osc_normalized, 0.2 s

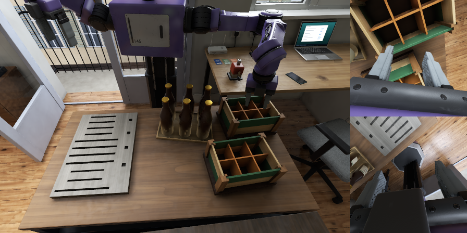R 402 -239 412, 0 0 -100, -34 -94 0, 94. L 435 476 201, -3 17 -98, 30 94 16, 54. Base. Camera 948 204 669, -66 -6 -75, -9 100 0

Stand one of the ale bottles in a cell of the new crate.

[0.000, 0.000, 0.000, 0.000, 0.000, 0.000, -1.00, 0.039, -0.232, 0.082, 0.060, 0.080, -0.354, -0.15, 0.000, 0.000, 0.000]
